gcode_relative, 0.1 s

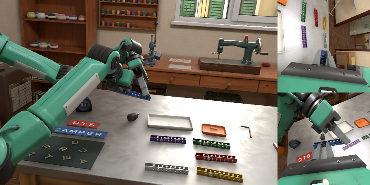R 687 48 188, 29 71 -64, 91 -41 -5, 17. L 765 38 173, 30 -71 -64, -29 -71 64, 20. Camera 700 -801 469, 4 94 -33, 100 -3 5

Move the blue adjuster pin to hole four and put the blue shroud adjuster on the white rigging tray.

T1 G91 G1 X0.3 Y0.9 Z-0.3
T2 G91 G1 X0.0 Y0.0 Z0.0 A0.0 B0.0 C0.0 S0.0
